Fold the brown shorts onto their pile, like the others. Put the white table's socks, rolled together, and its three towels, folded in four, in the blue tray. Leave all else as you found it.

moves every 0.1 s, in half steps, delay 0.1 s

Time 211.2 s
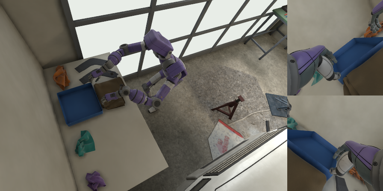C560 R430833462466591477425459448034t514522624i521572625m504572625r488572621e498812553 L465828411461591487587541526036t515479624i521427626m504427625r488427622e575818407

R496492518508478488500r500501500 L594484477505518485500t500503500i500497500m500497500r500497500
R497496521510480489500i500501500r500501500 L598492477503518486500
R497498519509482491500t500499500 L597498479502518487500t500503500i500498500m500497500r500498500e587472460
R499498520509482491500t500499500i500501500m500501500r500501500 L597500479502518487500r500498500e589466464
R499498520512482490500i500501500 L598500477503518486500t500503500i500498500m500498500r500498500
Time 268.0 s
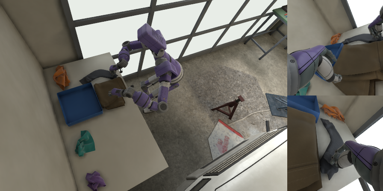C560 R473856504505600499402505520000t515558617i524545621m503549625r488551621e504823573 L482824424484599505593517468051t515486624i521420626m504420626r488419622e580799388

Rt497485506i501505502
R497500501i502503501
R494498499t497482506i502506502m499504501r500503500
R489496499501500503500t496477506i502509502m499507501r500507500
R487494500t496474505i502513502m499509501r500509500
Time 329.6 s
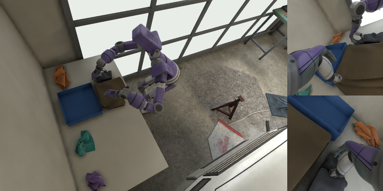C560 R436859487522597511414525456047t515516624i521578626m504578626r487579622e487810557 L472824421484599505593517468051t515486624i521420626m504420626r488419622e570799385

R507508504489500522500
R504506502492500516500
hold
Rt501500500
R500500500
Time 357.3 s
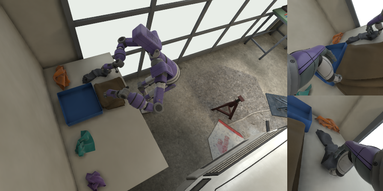C560 R453857508483598503403482515039t515520624i521574625m504574625r487574622e492815578 L472824421484599505593517468051t515486624i521420626m504420626r488419622e570799385

R498518499
R500510500
Ri500499500
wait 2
R498502499t500501500r500496500
R496502500499500502500t501506500i500498500m500499500r500495500
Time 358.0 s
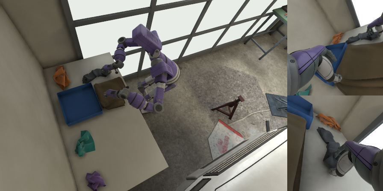C560 R453860508484599503403484515038t515520624i521573625m504574625r487573622e493816578 L472824421484599505593517468051t515486624i521420626m504420626r488419622e570799385

R496502500501500503500t500502500m500498500r500498500
R497504501501500503500t500504500i500496500m500495500r500497500
R496502500500500504500t500503500i500496500
R495502502500500504500t500504500i500496500m500496500r500496500
R497502501500500504500t500504500i500496500m500496500
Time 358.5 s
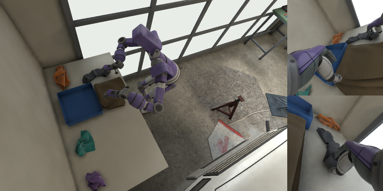C560 R452861508481598503403481515030t515525624i521569625m504569625r487568622e493817578 L472824421484599505593517468051t515486624i521420626m504420626r488419622e570799385

R497502501500500504500t500503499i500498500m500499500r500497500
R496502500502500505500t501511497i500494498m500497499r500497500
R496502500502500505500t501518495i500490497m500495498r500497500
R496502500501500507500t501517495
R497502501501500507500i499493498m500496499
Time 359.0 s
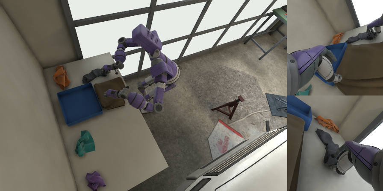C560 R451861508477597504404476515013t516536622i521563624m504565624r487563622e493817578 L472824421484599505593517468051t515486624i521420626m504420626r488419622e570799385

R497502501i499493499m500496500r500498500
R498502499500500504500t501508498
Ri500493498m500496499r500498500
Rt502510497i500492498m500495499r500497500
hold
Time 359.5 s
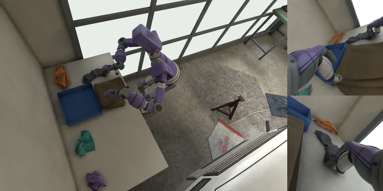C560 R450860508472596504405472515006t515540622i520560624m504562624r487560622e493818578 L472824421484599505593517468051t515486624i521420626m504420626r488419622e570799385

Rt502511496i500491498
Ri500491497m501495498r500498500
Ri500491497
Rt501512496
Ri499491497
Rm500495499r500499499
hold
Rt501513495i500490497r500499500
Rm500494498r501499500
R502500501501498498500
R507492504501498494500r500498500
R511484505499496488500
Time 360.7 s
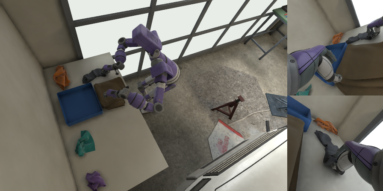C560 R451860508473596504405472514005t516540622i521560625m504560625r488557622e493817578 L472824421484599505593517468051t515486624i521420626m504420626r488419622e570799385

R514476507497496483500
R516474508496494480500t501514495i499490497
R518476509498492477500
R518480509499492475500i499489496m500494498e496476516
R514482507498492472500t501515494r500499500e496476513
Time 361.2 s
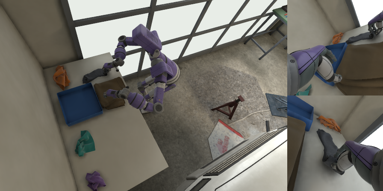C560 R455855510487599501401487510005t516539623i521559625m504559625r487555622e493814582 L472824421484599505593517468051t515486624i521420626m504420626r488419622e570799385

R509486504498492472500e496480509
R503492504498492472500
R495492502500492473500
R489492499500492473500
R485494495500490473500
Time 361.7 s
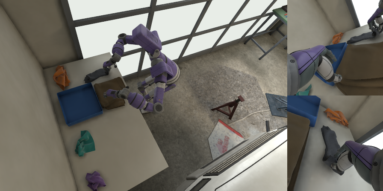C560 R457852511511599500401511503005t516539623i520559625m504559625r487555622e492809584 L472824421484599505593517468051t515486624i521420626m504420626r488419622e570799385

R482496496500490473500
R480496495502492474500
R480498495502492474500
R478500496500490473500r500499499
R478500496501490476500
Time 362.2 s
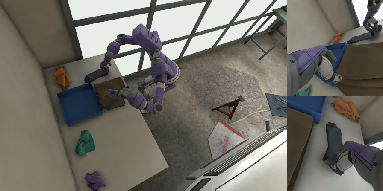C560 R454851510535594503406535495005t516539623i520559625m504558625r487555622e489807579 L472824421484599505593517468051t515486624i521420626m504420626r488419622e570799385

R477504493503488477500
R477508493504488478500
R475512492504486478500
R473516491505486476500
R473520491505486476500
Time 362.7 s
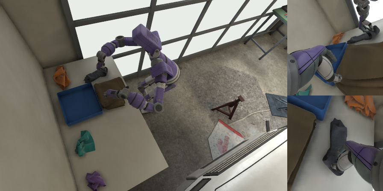C560 R448852508556582511419557486004t516539623i520558625m504558625r487554621e485804565 L472824421484599505593517468051t515486624i521420626m504420626r488419622e570799385

R470522492504486478500
R474520494503490481500
R482516496502492487500
R490510497503496495500
hold
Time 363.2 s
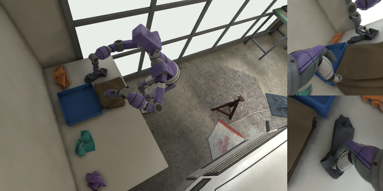C560 R443856507567571519431570480004t516539623i520558625m504558625r487554621e484802551 L472824421484599505593517468051t515486624i521420626m504420626r488419622e570799385

R497500501500500500500
R499500502
hold
hold
R499502497500494500500
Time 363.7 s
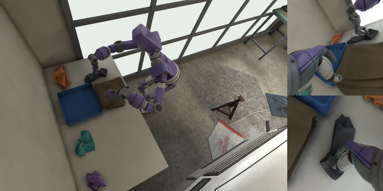C560 R442857507568571520432571480004t516539623i520558625m504558625r487554621e484801549 L472824421484599505593517468051t515486624i521420626m504420626r488419622e570799385

R496506496500486500500
R495508493500482500500
R495508493500484500500
R497504496500490500500
hold
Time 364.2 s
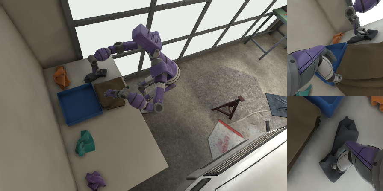C560 R441858506565571527435571472004t517539623i520558625m504558625r487554621e484801544 L472824421484599505593517468051t515486624i521420626m504420626r488419622e570799385

hold
R498500499499500506500
R498500499496500513500
R500500500491500518500
R500500500489500522500e502512568
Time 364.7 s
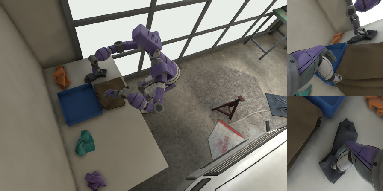C560 R441858505560575526431566471004t517539623i520558625m504558625r487554621e484802547 L472824421484599505593517468051t515486624i521420626m504420626r488419622e570799385

R500500500490500524500t500511496i500492498m500496499r500501500
R500498500490500524500t499501500i501498500m501500500r500505500
R500498500488500523500t498495501i501501500m500502500r500507500
R500500500488500523500t498494501i501502500m500503500r500506500
R497500501488500525500t499493501i500504500m500505500r500505500
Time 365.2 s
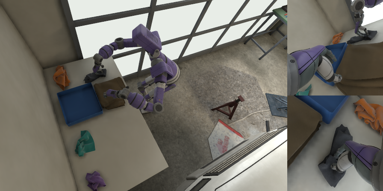C560 R440859505540590518418544465011t515534624i521560625m504560625r487560621e485805565 L472824421484599505593517468051t515486624i521420626m504420626r488419622e570799385

R496500498488500525500t499495500m500503500
R498502499490500524500t499493500i500504500m500503500r500504500
R498500499490500524500t500495500i500502500
R498500499488500523500t500494500i500503500m500503500r500503500
R498498499488500523500m500503500r500503500
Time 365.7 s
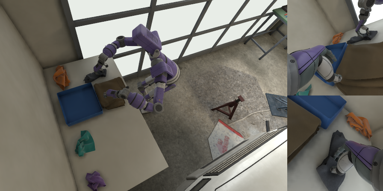C560 R438859505521597510411524462024t514526624i521565625m504565625r487565621e488808574 L472824421484599505593517468051t515486624i521420626m504420626r488419622e570799385

R497496501490500524500t500496500i500503500
R497490501490500524500i500503500m500503500r500503500e513504533
R500486500488500523500t501498500m500502500e512502530
R502482501489500522500i500502500m500502500r500502500
R502478501495504511500t500501500
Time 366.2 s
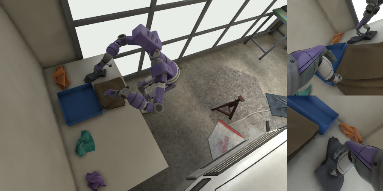C560 R437856504498600499408498461033t515521624i521569625m504569625r487570621e492811583 L472824421484599505593517468051t515486624i521420626m504420626r488419622e570799385

R502474501500508500500i500501500m500501500r500501500
R500472500502508496500t500502500m500501500
R502474501502506496500t500501500i500501500m500501500
R502480501502504496500
R502486501502504496500
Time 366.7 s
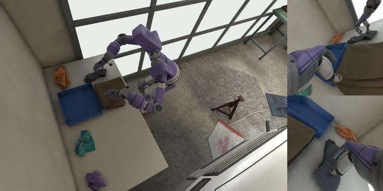C560 R438850504499600500406499466033t515523624i521571626m504571625r487571621e491809583 L472824421484599505593517468051t515486624i521420626m504420626r488419622e570799385

hold
hold
hold
R507500504498504504500t500499500i500501500m500501500r501502500
R517500506499508506500t500498500i500502500m500503500r501503500
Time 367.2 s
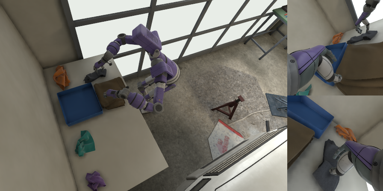C560 R438848505499600500405499468033t515523624i521571626m504571625r487571621e491808583 L472824421484599505593517468051t515486624i521420626m504420626r488419622e570799385

R526500511497514510500t500497500i500503500r500503500
R530502511496518513500
R530506511496516513500t500496500i500504500m500504500r500504500
R527508509497514514500t500498500i500502500m500502500r500502500
R521516506498512513500t500495500i500505500m500505500r500505500
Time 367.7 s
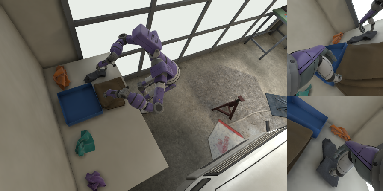C560 R445849507488599498403487481042t515518624i521576626m504576625r488576621e494812586 L472824421484599505593517468051t515486624i521420626m504420626r488419622e570799385

R518522504498508513500t500498500i500502500m500502500r500502500e510514507
R512528504497504510500t500495500i500504500m500504500r500504500
R506530501499504506500t500498500i500501500m500502500r500502500
R503532499t500498500i500502500r500502500
R501530498501500498500
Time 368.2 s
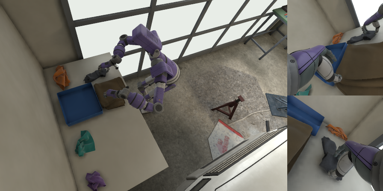C560 R447855508480598497403480486051t515514624i521580626m504580625r487580621e496816588 L472824421484599505593517468051t515486624i521420626m504420626r488419622e570799385

R502526501
R500518500
R499510502
hold
hold
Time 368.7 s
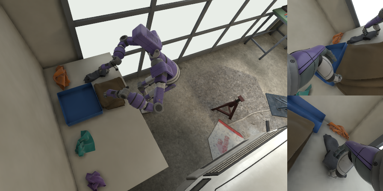C560 R447860508481598497403481486052t515514624i521581626m504580625r487581621e497818587 L472824421484599505593517468051t515486624i521420626m504420626r488419622e570799385

hold
R498502499t500502500i500499500m500499500r500496500
R496502498t501508499i499496499m500498499r500494500
R496502498499500502500t500504500i500495500m500496500r500497500
R496504500t500506500m500498500r500497500
R496504500499502502500t501512498i500493499m500496499r500496500
Rt502520496i499489498m500493499r500496500
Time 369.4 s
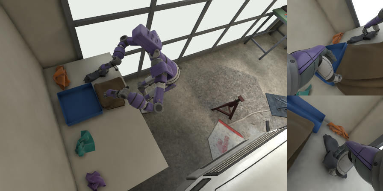C560 R447860508480598497403480486043t515519624i521577625m504578625r488576621e498818587 L472824421484599505593517468051t515486624i521420626m504420626r488419622e570799385

R496504498501500503500t501517496i499489498m500493499r500496500
R496504498t501511498i500491499m500493500r500496500
R496504498499500502500t500507499i500492499m500494500r500495500
R496502500499500502500t500506499i500492499m500494500r500495500
R496504500500500504500t500507498i500491498m501494499r500495500
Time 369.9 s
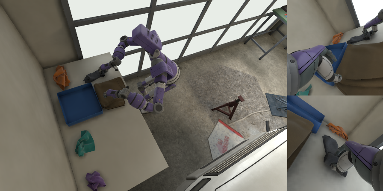C560 R445860507478597497404477486013t516539621i521566624m504569624r488568621e498819587 L472824421484599505593517468051t515486624i521420626m504420626r488419622e570799385

R496504500499500506500m501494499r500495500
R496504498498500508500t501508497i500492498m500494499r500496500
R496504500498500508500
R496504500499500506500i500492498r500498500
R496504500499500506500t500508497i499491498m500496499r500498500
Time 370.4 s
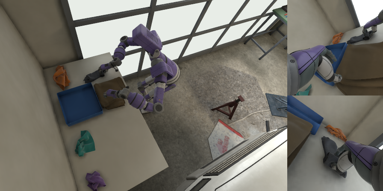C560 R444860507472596496405472487009t516540621i521564624m504564624r488563621e498820587 L472824421484599505593517468051t515486624i521420626m504420626r488419622e570799385

R496504498498500508500
R498504499499500506500m501496499e502500501
R500504500500500504500t501509497i500491497m501495499r500499500e499498502
hold
Rt501510497r500498500
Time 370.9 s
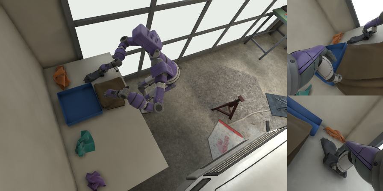C560 R443860507467594495407466487008t516540621i520563625m504563625r487561622e499820587 L472824421484599505593517468051t515486624i521420626m504420626r488419622e570799385

Ri500490497
R497504501
Rm500495498
hold
hold
R500504500
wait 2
R504496502500500496500
R509488504501498489500
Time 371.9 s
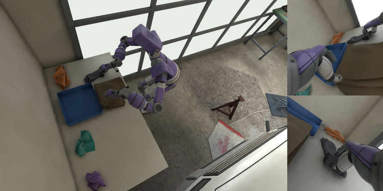C560 R443860507467594495407466487008t517540622i521563625m504563625r487560622e499820587 L472824421484599505593517468051t515486624i521420626m504420626r488419622e570799385

R515480505503496481500
R521474508504496478500r500499500
R525474508505496476500t500511496
R527478509504496473500r500499500
R527482509505496471500
